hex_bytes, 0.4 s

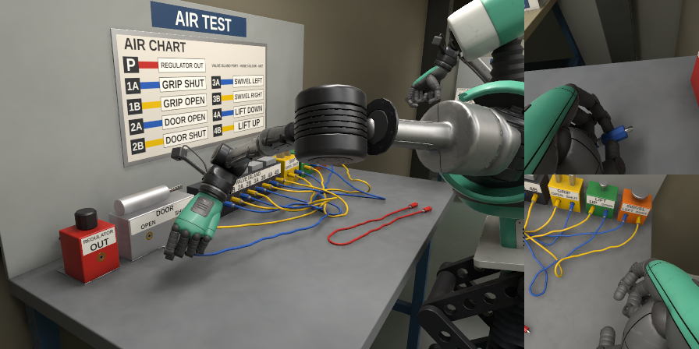R 526 121 1262, -7 90 -44, -65 29 70, 20, tips 16 22 106, 17 72 108, 6 43 74, -10 40 66, -22 40 59. L -174 359 691, -38 92 9, 18 -2 98, 1, tips 18 -35 105, 19 -57 107, 7 -45 63, -11 -43 56, -22 -42 51. Base. Camera 404, 0 27 96, 100 0 0

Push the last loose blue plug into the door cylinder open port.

800800800800800800C918008008008008008008008008008008008008008008008DC9BA86D6AF85CB29FFF800800800800800800800800800800800800800800800800800800
